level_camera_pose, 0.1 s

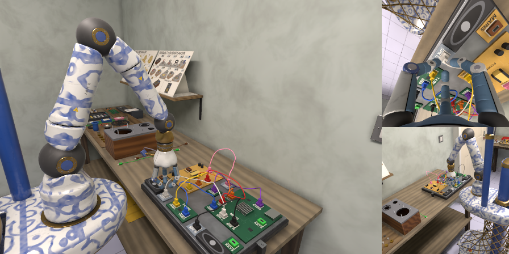R -85 482 717, 0 100 0, 75 0 66, 23, tips 0 -19 146, 17 9 146, -17 10 147. Base. Camera 588, 1 33 95, 100 -2 0
R479621429500600500575500566023t500500500i500500500m500500500 B500500500

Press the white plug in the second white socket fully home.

R479623429500600500575499566022
